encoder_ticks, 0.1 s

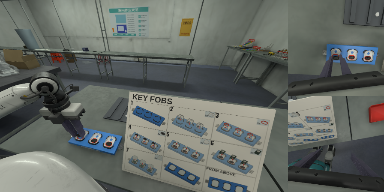R joints 130 51 -88 119 -50 106 -106, 300 -200 1072, 0 0 -100, 0 -100 0, 128. L joints 114 119 -100 137 -90 105 50, 212 446 867, 1 0 -100, 51 -86 1, 27. Torso joints 276. Base. Camera 145 47 1264, 70 44 -57, 53 -85 0
3532,2633,1052,3407,1478,3250,846,128,3342,3398,911,3603,1030,3246,2618,27,276,0,0,2048

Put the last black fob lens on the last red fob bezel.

3533,2632,1052,3406,1479,3251,846,128,3307,3400,912,3606,1016,3219,2614,26,276,0,0,2048
